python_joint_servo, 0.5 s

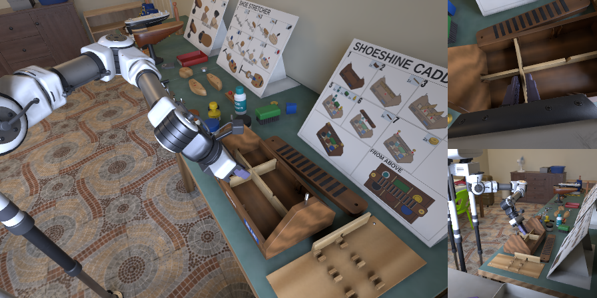R joints -37 87 103 137 138 84 -93, 641 -195 53, 58 -13 -81, -22 -98 0, 15. Torso joints 587. Base. Camera 369 -539 514, 41 63 -66, 79 -61 -9
arm.servo_j([-0.651, 1.522, 1.797, 2.398, 2.410, 1.460, -1.619])
arm.gripper.move(0.015)
torso.move(0.587)
base.move(0.000, 0.000, 0.000)

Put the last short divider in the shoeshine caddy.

arm.servo_j([-0.658, 1.568, 1.680, 2.416, 2.290, 1.496, -1.589])
